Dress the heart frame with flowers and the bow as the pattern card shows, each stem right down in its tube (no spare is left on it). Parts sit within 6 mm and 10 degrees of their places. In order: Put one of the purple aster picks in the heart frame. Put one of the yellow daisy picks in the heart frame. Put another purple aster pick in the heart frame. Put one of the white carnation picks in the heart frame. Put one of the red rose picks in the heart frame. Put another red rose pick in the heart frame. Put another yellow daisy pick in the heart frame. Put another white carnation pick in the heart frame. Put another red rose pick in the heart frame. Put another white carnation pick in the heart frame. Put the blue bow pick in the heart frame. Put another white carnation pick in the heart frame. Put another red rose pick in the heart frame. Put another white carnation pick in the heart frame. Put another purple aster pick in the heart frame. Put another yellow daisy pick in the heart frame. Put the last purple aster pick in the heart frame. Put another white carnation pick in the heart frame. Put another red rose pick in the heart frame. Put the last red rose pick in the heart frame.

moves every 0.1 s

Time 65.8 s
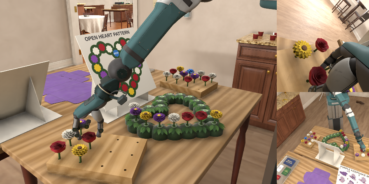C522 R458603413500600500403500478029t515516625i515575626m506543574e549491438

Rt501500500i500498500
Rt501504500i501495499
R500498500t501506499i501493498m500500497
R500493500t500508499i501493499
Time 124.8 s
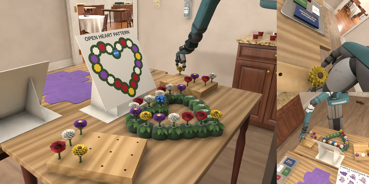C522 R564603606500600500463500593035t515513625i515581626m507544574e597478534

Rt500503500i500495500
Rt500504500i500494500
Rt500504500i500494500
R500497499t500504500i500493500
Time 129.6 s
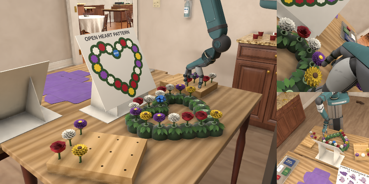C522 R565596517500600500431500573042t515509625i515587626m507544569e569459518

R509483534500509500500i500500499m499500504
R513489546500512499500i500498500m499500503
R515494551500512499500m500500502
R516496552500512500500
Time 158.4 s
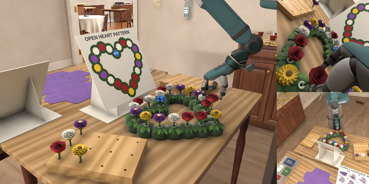C522 R573592465500600500402500522026t515518624i515573625m506545566e545472475

R498506499500499500500
R497513499
R499519500
R500521500
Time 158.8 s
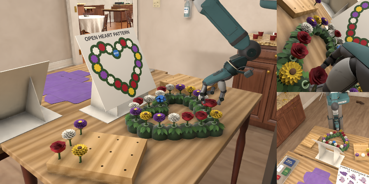C522 R572598464500600500402500521026t515518624i515573625m506545566e545477474

R501519501
R501512501
R500505500
hold
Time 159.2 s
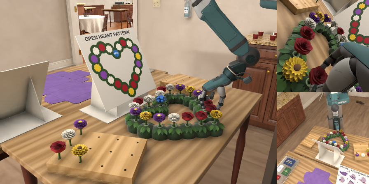C522 R572603464500600500402500521026t515518624i515573625m506545566e546482474

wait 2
Rt500503500i500497500
R500501500t499500500i500499500
R500500500t500498500i500502500
R500497500t500496500i500504500
R500489500500501500500t500490500i500512500m500500502
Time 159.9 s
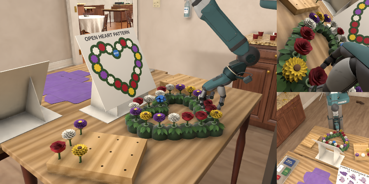C522 R572602464500600500402500521032t515514624i515577625m506545566e546481474

R500481500i500512500m500499505
R500474500500500500500m500500505
R498471498500499500500m500499505
R492474489500494500500
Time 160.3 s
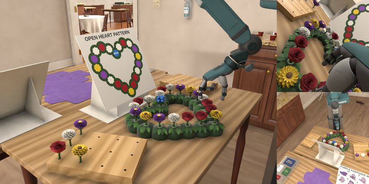C522 R571591464500600500402500520044t515506624i515587625m506543572e544472474

R485479478500488500500m500500502
R480481469500484500500m500500501
R477481464500483500500m500500501
R475480462500484500500
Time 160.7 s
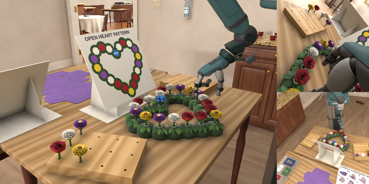C522 R562582450500600500400500497044t515506624i515587625m506543574e542457456

R474479460499485500500
R474478460499486500500
R476478463500488500500
R482483471500491500500
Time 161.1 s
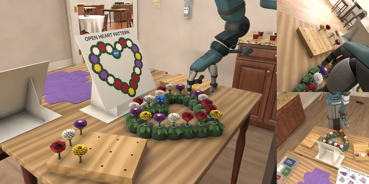C522 R551573434500600500403500477044t515506624i515587625m506543574e547439439

R489488481500495500500
R494494490499498500500
hold
hold
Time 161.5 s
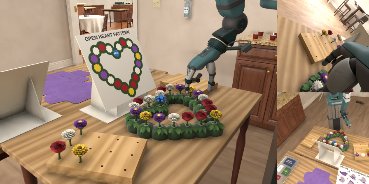C522 R549571431500600500403500474044t515506624i515587625m506543574e550434435

hold
hold
hold
hold
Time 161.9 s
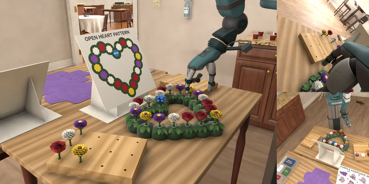C522 R549571431500600500403500474044t515506624i515587625m506543574e550434435

hold
hold
hold
hold
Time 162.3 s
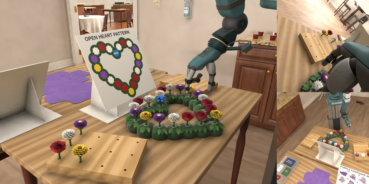C522 R549571431500600500403500474044t515506624i515587625m506543574e550434435

done
